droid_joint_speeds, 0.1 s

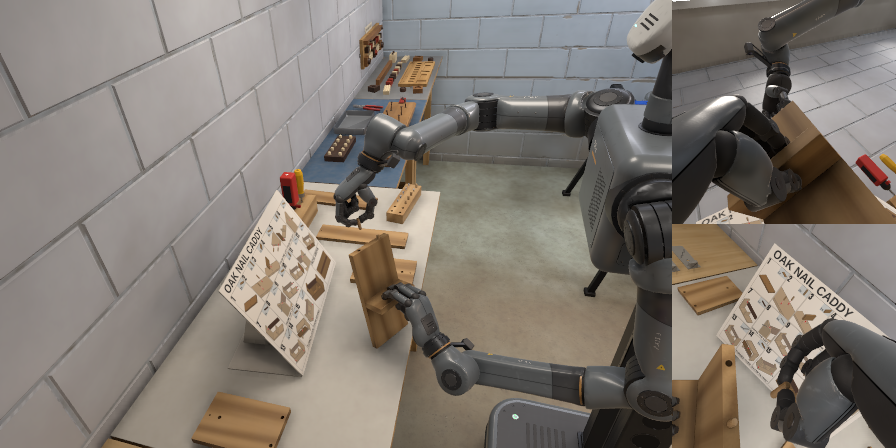R joints 76 36 -62 94 68 -69 51, 613 69 288, -19 13 -97, 90 42 -12, 0, tips 18 36 106, 25 55 108, 6 45 63, -14 43 57. L joints -15 14 -16 92 -20 49 26, 509 140 144, 83 -53 -18, -9 18 -98, 9, tips 17 -32 123, 25 -59 125, 6 -57 124, -13 -56 121. Torso joints 758. Base. Camera 339 898 892, 31 -77 -57, -95 -31 -8

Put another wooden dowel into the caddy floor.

[0.18, -0.37, 0.00, -0.38, 0.13, 0.00, -0.13, 1.00, 0.000, 0.000, 0.000, 0.000, 0.000, 0.000, 0.000, 0.000, 0.000, 0.000, 0.000, 0.000, 0.00, 0.00, 0.00, 0.01, -0.01, -0.02, 0.00, 1.00, 0.000, 0.000, 0.000, 0.000, 0.000, 0.000, 0.000, 0.000, 0.000, 0.000, 0.000, 0.000, -0.004, 0.000, 0.000, 0.00]
